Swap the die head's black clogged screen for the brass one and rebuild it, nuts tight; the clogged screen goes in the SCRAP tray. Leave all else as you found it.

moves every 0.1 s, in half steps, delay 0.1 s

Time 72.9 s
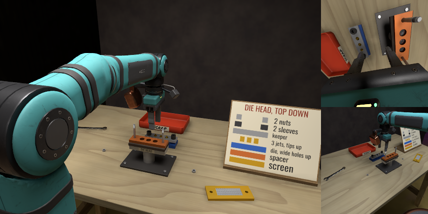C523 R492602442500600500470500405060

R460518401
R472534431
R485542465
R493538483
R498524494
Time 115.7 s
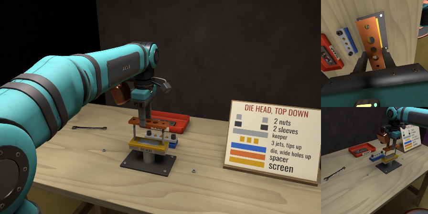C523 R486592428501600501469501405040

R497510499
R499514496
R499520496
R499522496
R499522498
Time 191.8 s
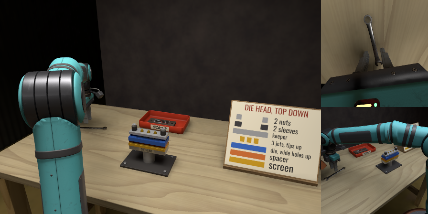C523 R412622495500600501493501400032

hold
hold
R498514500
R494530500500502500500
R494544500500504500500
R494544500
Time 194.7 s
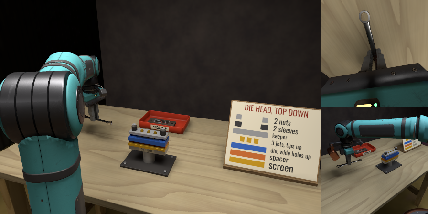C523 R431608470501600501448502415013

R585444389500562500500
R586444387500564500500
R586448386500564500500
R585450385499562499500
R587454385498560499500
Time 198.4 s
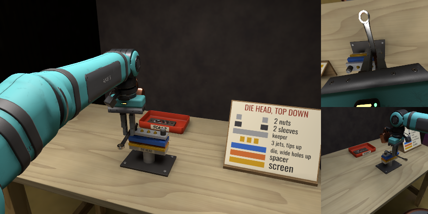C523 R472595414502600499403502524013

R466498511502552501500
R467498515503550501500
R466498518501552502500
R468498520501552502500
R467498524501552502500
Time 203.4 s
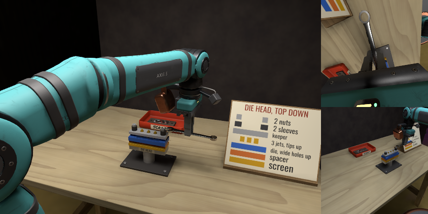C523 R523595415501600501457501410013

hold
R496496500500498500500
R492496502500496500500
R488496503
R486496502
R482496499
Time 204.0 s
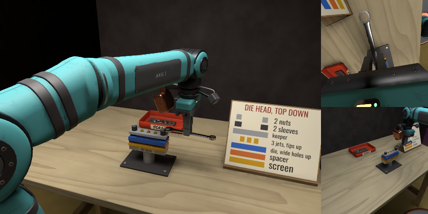C523 R522595416501600501458501409013

R478498501
R477498502
R483498501
R488498499
hold
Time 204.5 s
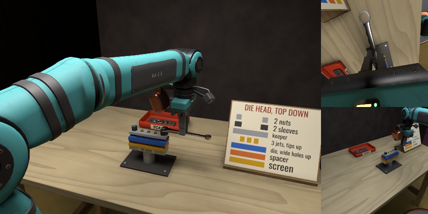C523 R518595416501600501459501409013

hold
R492498488500514500500
R488498479500528500500
R483496473500540500500
R479496470500544500500
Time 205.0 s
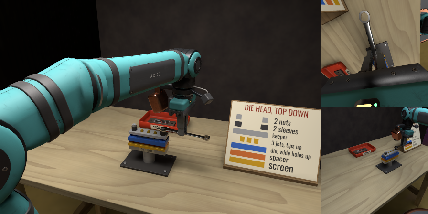C523 R517595415501600501450502413013

R478496471498544501500
R475496471498544501500
R473496473500544503500
R471496475500544503500
R470496477500544503500
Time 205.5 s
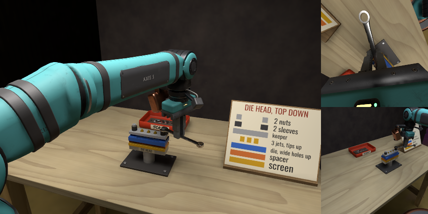C523 R514595410503600501425503433013

R470496477500544503500
R465496480498544503500
R465496480498546503500
R464496482498546504500
R463496485500544504500
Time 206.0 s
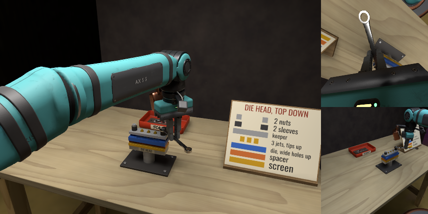C523 R509595407503600500408503461013

R462496487500544504500
R461496490501542504500
R467496492499530504500
R477496494499516504500
R482496496
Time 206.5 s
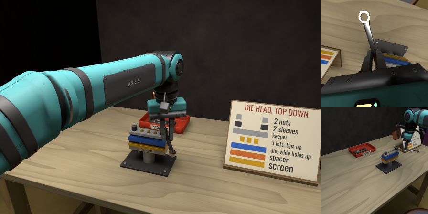C523 R505595406503600500401503488013

hold
R486496497
hold
R482496496500506504500
R476496498500516504500
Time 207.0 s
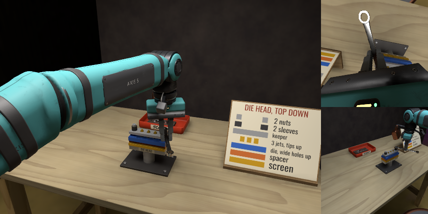C523 R504595406503600500401503490013

R470496497502528504500
R466496498502532504500
R464496501502536504500
R462496503500536504500
R466496502500530506500
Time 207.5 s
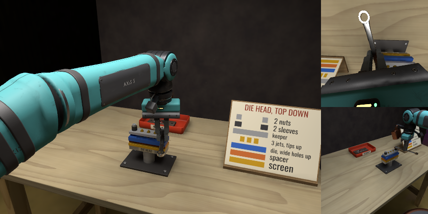C523 R500595405504600499401504513013

hold
R480496502501508506500
hold
hold
hold
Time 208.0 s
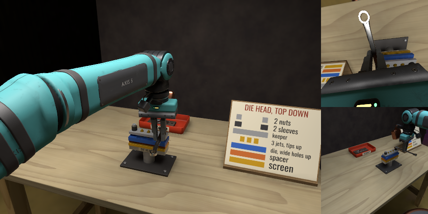C523 R499595406504600498402504521013

R494496499501494506500
R503496497501490506500
R505496493501488506500
R505496487
R504498477
R501494469
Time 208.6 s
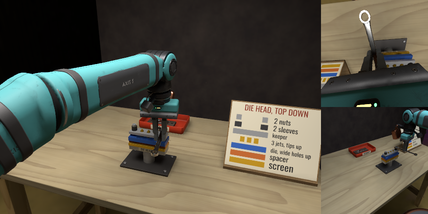C523 R499595404501600499401501516013

R498474476500496500500
R490452489500492500500
R468438515500484500500
R441440539500476500500
R413458561500468500500
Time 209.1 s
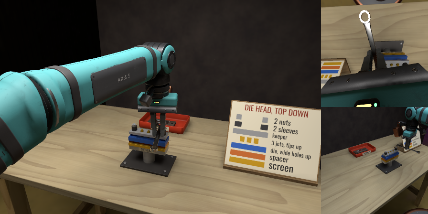C523 R496587404502600499400502509013

R394480576500462500500
R386502585500458500500
R383514590502454502500
R385524594502452502500
R386530595502448502500
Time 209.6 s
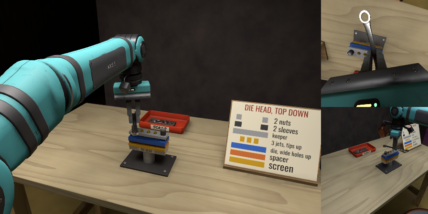C523 R473587422503600499402502479013

R388534595502446502500
R391536597501444502500
R393538601501444503500
R396540603501444503500
R400540606499442502500
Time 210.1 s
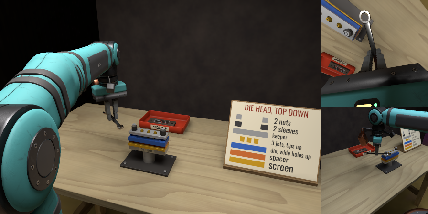C523 R451594442502600500417502444013

R402540607502442501500
R406542609500444500500
R407542610501444501500
R412546612501446501500
R414548615501446502500
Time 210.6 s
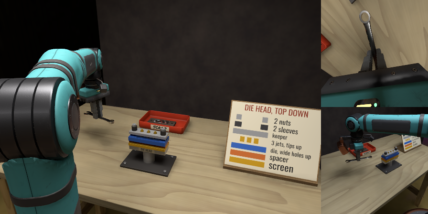C523 R432603465502600501446502416013

R418554614501450502500
R422560612501452502500
R427572607501456502500
R434580599500458500500
R448590580500464500500
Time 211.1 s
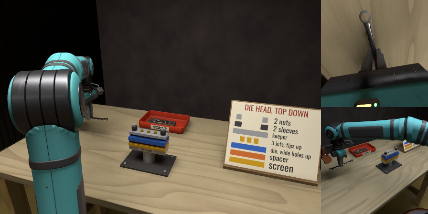C523 R416616488501600501478501403013

R463592556500472500500
R483576529502482502500
R493554511
R500530500
hold
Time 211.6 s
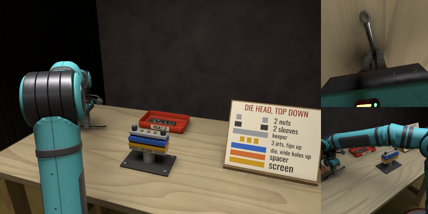C523 R411631495500600502491502400013

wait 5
R502496500
hold
hold
R502498498500500500519
hold
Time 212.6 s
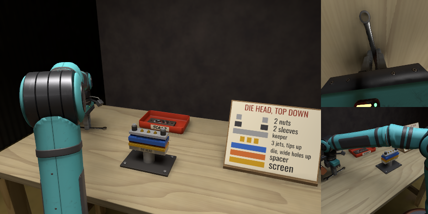C523 R411632495500600502491502400013

hold
hold
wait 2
R502478498
R502456496
R505424484
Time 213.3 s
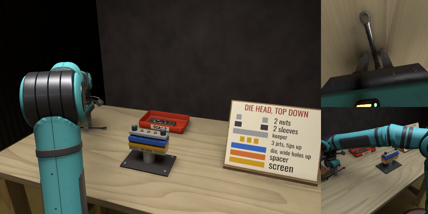C523 R411630495500600502491502400032

R507406471
R510398457
R512402453
R510420457
R509442467
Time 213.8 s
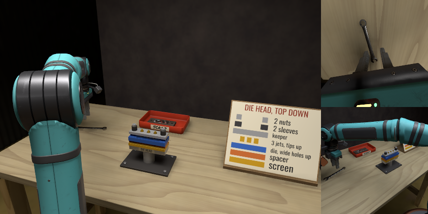C523 R413611488500600502491502400032

R506466481
hold
R502494496
hold
hold
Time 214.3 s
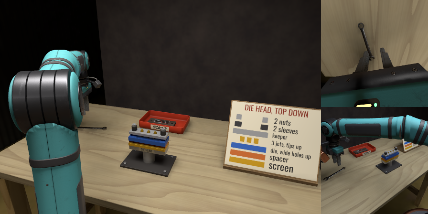C523 R414607485500600502491502400032

hold
hold
hold
hold
hold
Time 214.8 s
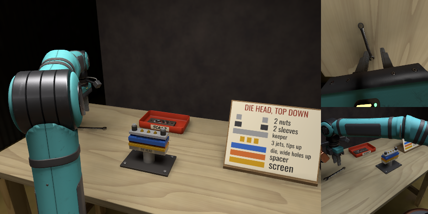C523 R414607485500600502491502400032

done
